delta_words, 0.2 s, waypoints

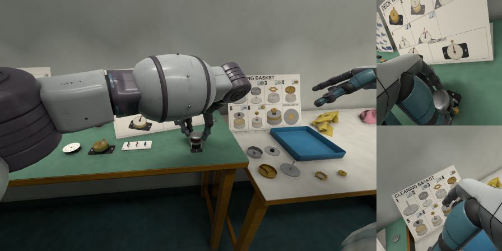R 422 167 469, -66 62 43, 54 -2 84, 85, tips 21 -14 152, 22 129 153, 9 54 93. L 33 338 499, 0 100 1, 83 1 -56, 45, tips 21 -24 153, 30 -89 154, 5 -89 154. Camera 400, 0 52 85, 100 0 0

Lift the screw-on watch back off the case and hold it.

R right 0 close 1t500500500i500500500m500500500 L right 0 tipaway 0 close 14t502485497i500510498m500505499
